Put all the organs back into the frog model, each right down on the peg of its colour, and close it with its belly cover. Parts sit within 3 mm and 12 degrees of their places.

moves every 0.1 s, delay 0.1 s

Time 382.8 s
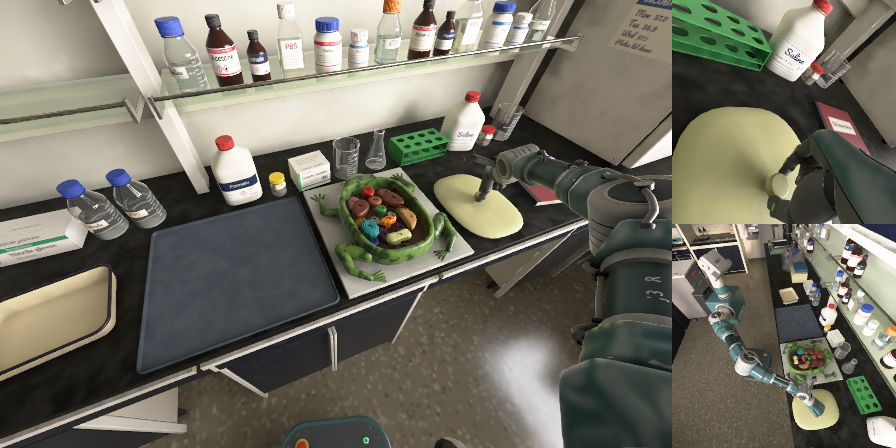C550 R612640398502600499542500591012t516527624i516565625m507544570r490540562l479540556e591560299 E495549

Rm500500497r500500497l500500498
hold
R498498498m500500497r500501497l500501498
R498495498
R498492498m500500497l500501498
R499485498m500501498r499501498
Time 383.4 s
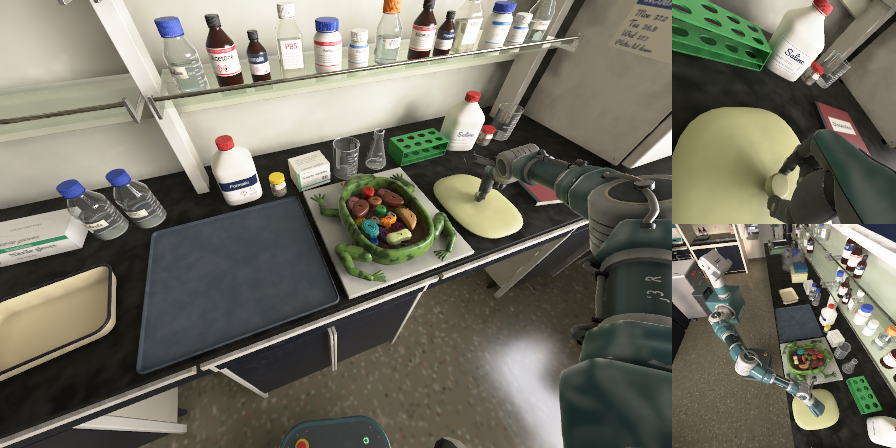C550 R612639398502600499542500591012t515527624i516565625m507544565r490541558l479540553e591559299 E495549

R499478498
R498472497
R497469498
R498469498
R497471498
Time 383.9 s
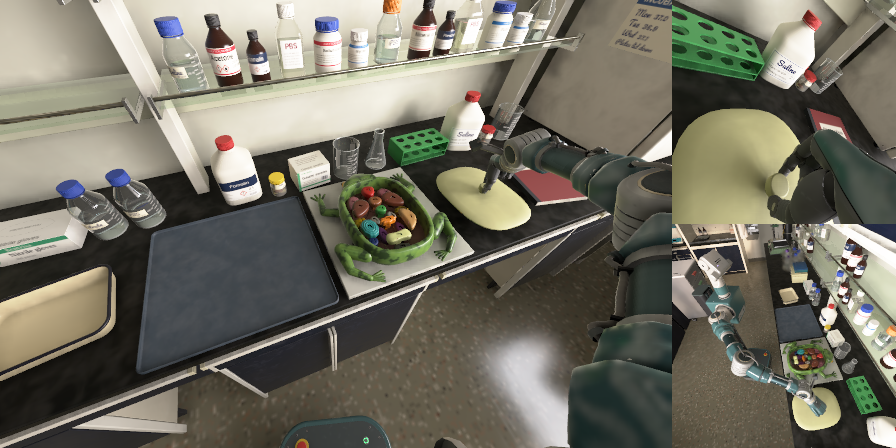C550 R612627398502600499542500591012t515528624i516565625m507545563r490542556l478541551e595552296 E495549

R493474496
R487478494
R478484492
R468490491
R459494488
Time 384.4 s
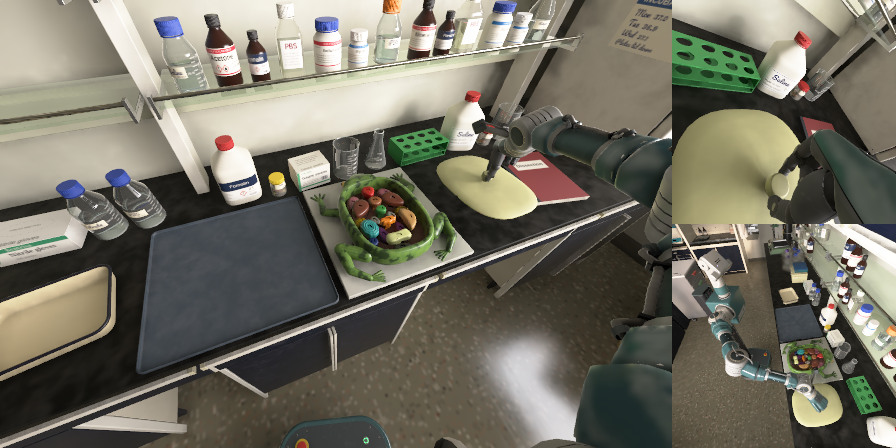C550 R605617396502600499542500591012t515528624i515565625m507545563r490542556l478541551e598546292 E495549

R451496486
R445498484
R442499483
R441499483
R441498483e489494510
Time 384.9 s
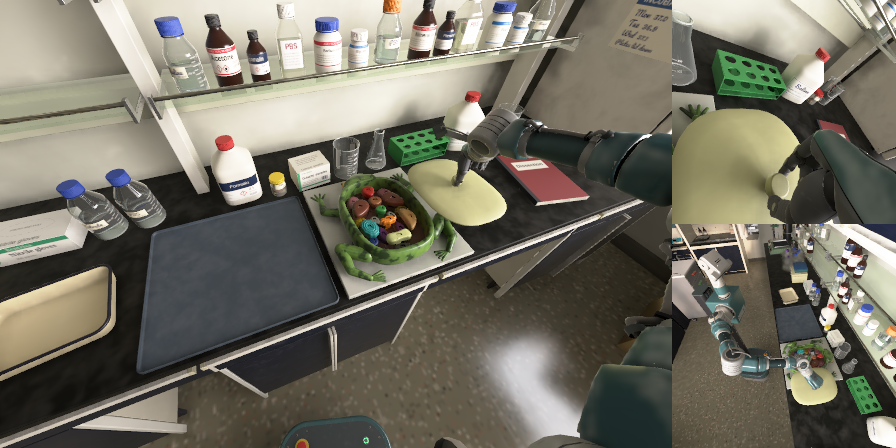C550 R578617389502600500542499591012t515528624i516565625m507545563r490542556l478541551e597542293 E495549

R441497483e485493513
R441497483e482494515
R444499484e481497516
R449499485e479495516
R458500487
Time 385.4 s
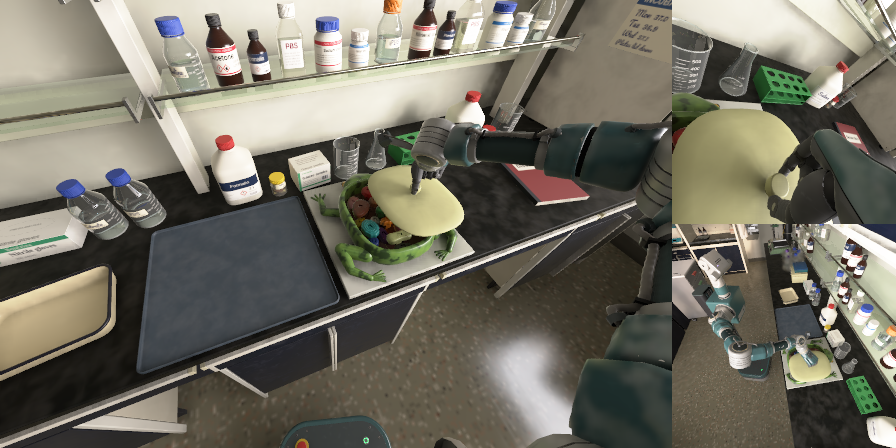C550 R547617381502600500542499591012t515528624i516565625m507545563r490542556l478541551e588539300 E495549

R466500490
R476503493t502517496m500500499r500501499l500501499
R484506495
R492504497
R497501498
